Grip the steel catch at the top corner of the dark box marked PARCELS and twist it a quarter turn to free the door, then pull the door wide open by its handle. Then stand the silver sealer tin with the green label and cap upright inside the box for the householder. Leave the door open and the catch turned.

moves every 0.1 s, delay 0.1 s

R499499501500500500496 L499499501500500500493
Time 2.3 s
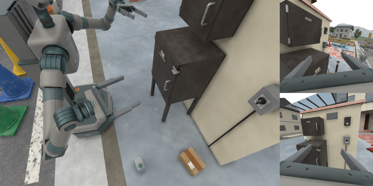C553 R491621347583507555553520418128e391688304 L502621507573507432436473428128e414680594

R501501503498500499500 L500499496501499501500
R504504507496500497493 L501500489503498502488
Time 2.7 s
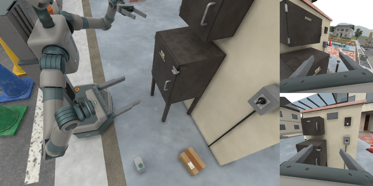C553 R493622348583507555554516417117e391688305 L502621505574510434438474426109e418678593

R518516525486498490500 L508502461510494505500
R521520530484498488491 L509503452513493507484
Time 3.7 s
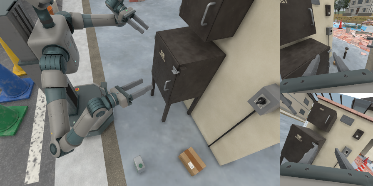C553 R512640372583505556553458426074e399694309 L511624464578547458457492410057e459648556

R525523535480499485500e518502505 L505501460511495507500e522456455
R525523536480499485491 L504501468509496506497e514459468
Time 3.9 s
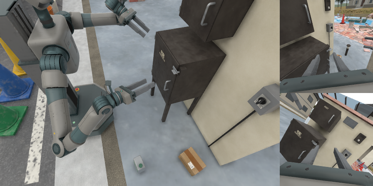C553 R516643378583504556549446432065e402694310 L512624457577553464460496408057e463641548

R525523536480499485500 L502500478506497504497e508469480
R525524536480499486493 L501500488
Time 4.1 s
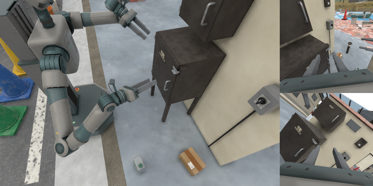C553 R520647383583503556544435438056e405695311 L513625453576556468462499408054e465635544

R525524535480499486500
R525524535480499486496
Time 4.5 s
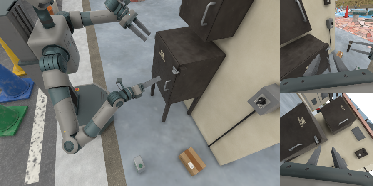C553 R528655394583502556533417455045e413698316 L513625452576558469462500407054e466633543

R525523535480499486500
R525523535480499486500
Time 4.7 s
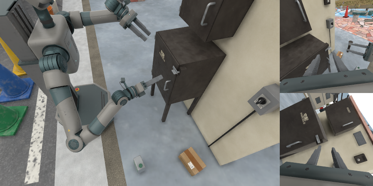C553 R532659400583502556527411464045e417700319 L513625452576558469462500407054e466633543

R525523535480499485500
R525524535481499485500
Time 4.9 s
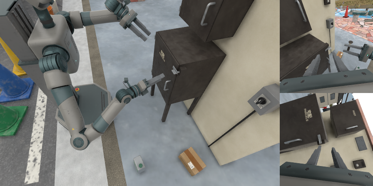C553 R537663405582502557520405474045e421702323 L513625452576557469462500407054e466633543

R524522533481499486500
R522521531483499488500
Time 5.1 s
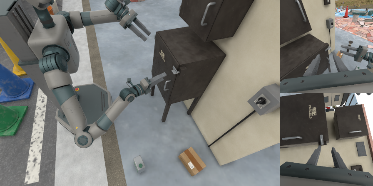C553 R540666409582501557514403481045e422702324 L513625452576557469462500407054e466633543

R519517526485500489500
R515514521488500491500
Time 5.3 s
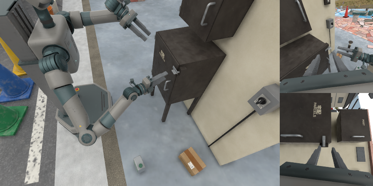C553 R544670415582500557506400493045e427704329 L513625452576557469462500407054e466633543

R510509515492500494500
R505504508495500497500
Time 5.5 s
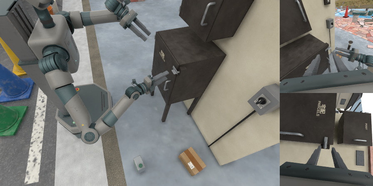C553 R546672417582500557501400498045e429705331 L513625452576557469462500407054e466633543

R501501504
hold
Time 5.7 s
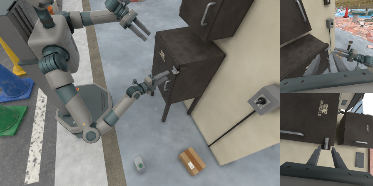C553 R547672418582500557500400500045e430705332 L513625452576557469462500407054e466633543

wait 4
R498498501 L498498502
hold
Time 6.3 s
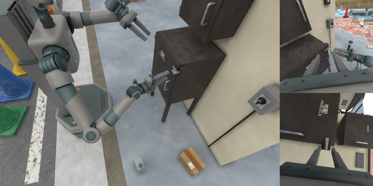C553 R547672418582500557500400500045e430705332 L513625452576557469462500407054e466633543

hold
hold
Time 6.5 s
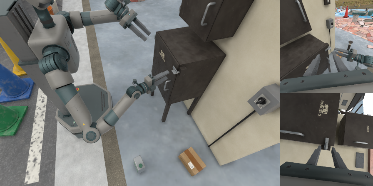C553 R547672418582500557500400500045e430705332 L513625452576557469462500407054e465632543

hold
R505498505500500500494
R511498509500500500487
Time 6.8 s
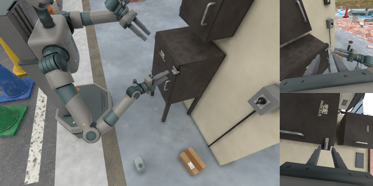C553 R547672418582500557500400500041e430705332 L513625452576557469462500407054e465632543

R519498514
R523498517500500500494
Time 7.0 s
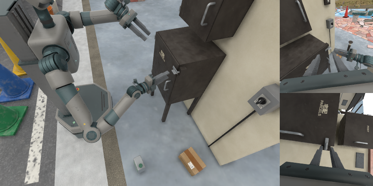C553 R549672420582500557500400500032e433705334 L513625452576557469462500407054e465632543

R523498517
R520498516
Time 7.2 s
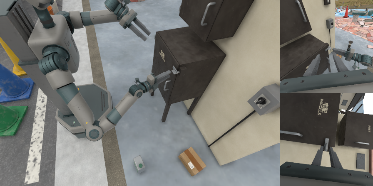C553 R552672422582500557500400500026e436705337 L513625452576557469462500407054e465632543

R516499513
R512499510
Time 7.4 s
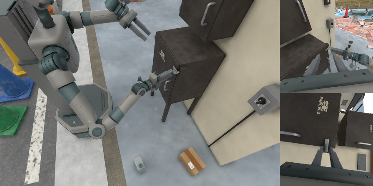C553 R555672424582500557500400500026e438705338 L513625452576557469462500407054e465632543

hold
R503499503500500500497
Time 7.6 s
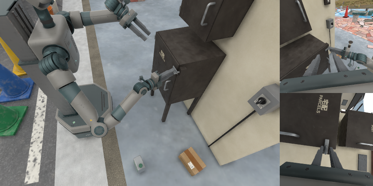C553 R558672426582500557500400500026e440705341 L513625452576557469462500407054e465632543

hold
R500498501500500500477
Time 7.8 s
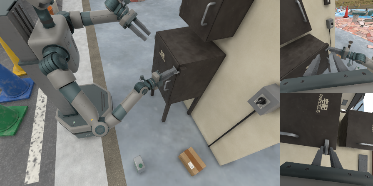C553 R558672427582500557500400500023e441705341 L513625452576557469462500407054e465632543

hold
hold
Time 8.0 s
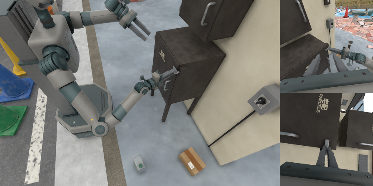C553 R558672427582500557501400500007e441705341 L513625452576557469462500407054e465632543

hold
R499497501501500500500
R499496501508500502500
R499495501515500504500
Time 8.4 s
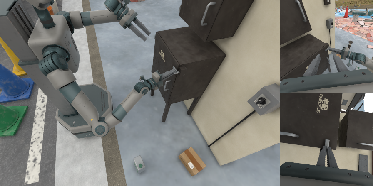C553 R558672427582500557501400500008e441705341 L513625452576557469462500407054e465632543

R499495500522500506500
R499494500525500507500
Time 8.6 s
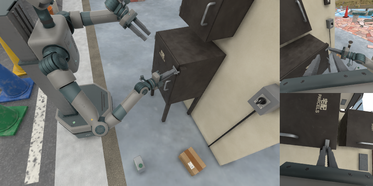C553 R558672427582498557503400492008e439708344 L513625452576557469462500407054e465632543

R499494500527500508500
R500495500527500508500
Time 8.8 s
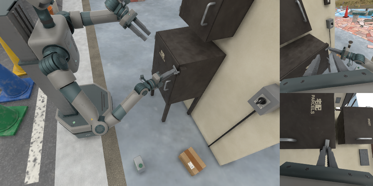C553 R558672427582495557506402483008e438710345 L513625452576557469462500407054e465632543

R500495500527500508500
R500495500527500508500
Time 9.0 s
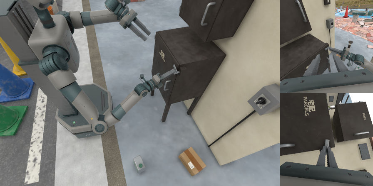C553 R558671426582490556510405469008e437713349 L513625452576558469462500407054e465632543

R500495499527500508500
R500496499527500508500
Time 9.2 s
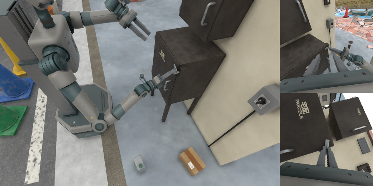C553 R559671426583485554514413454008e434718356 L513625452576557469462500407054e466632543

R500496499527501508500
R500496499527501508500
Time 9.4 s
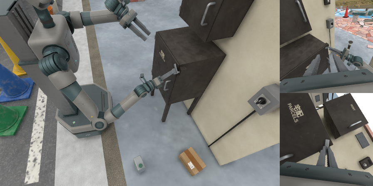C553 R559670426584481551518421442008e433721361 L513625452576557469462500407054e466632543

R500497499527501508500
R500497499526500508500
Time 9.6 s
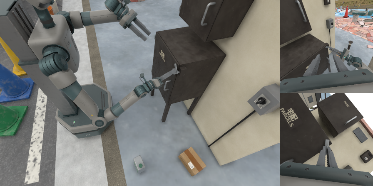C553 R559670426585478548521430431008e431725368 L513625452576557469462500407054e466632543

R500497499526500508500
R500498499527500508500
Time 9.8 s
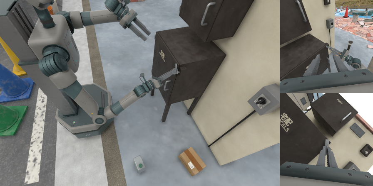C553 R559669425586475545524441423008e429727374 L513625452576557469462500407054e466632543

R500498499527500508500
R500498499527500508500e491510551
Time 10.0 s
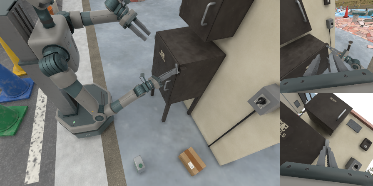C553 R559669425587472542526453415008e428729381 L513625452576557469462500407054e466632543

R500498499527500508500
R500499499527500508500
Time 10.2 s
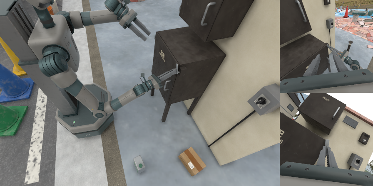C553 R559669424588471538527467410008e426730389 L513625452576557469462500407054e466632543

R499499499527500508500
R499499499525500508500
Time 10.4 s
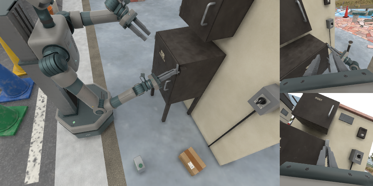C553 R559669424589469533528481406008e425731397 L513625452576557469462500407054e466632543

R499500500519500506500
hold
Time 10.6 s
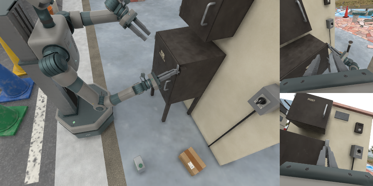C553 R559669423590469529529494404008e424731405 L513625452576557469462500407054e466632543

hold
hold
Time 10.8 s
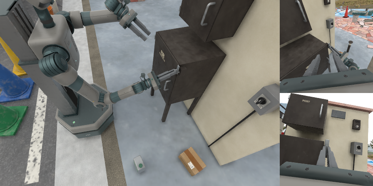C553 R560669423591469527529500404008e424731407 L513625452576557469462500407054e466632543

hold
R498500502502500501518 L504503497500498500500
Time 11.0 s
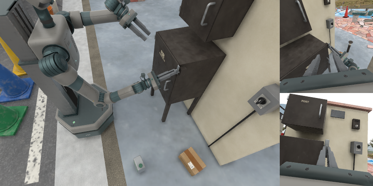C553 R560669423591469527529500404008e424731407 L513625452576557469462500407054e466632543

R497500502502500501522 L510508494500496500500
R492502500 L518515488500493500500e504503484
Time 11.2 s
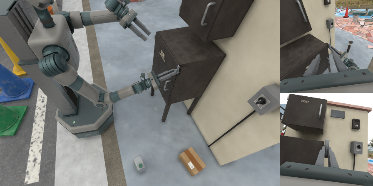C553 R559669423591469527529501404027e424731407 L513625452576557470463500407054e466632543

R487504496501500500508 L525520485500491500500e504495485
R479508492500500500500 L532525481500488500500e506495479
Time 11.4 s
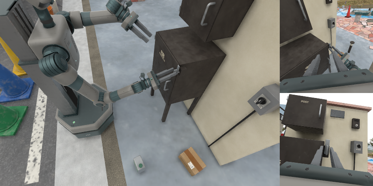C553 R558669423591469527529502404038e422732408 L517629449577558474468500405054e466633539

R473513487499500501512 L537529479500486500500
R469519480499500502500 L539531477500485500500e507499466
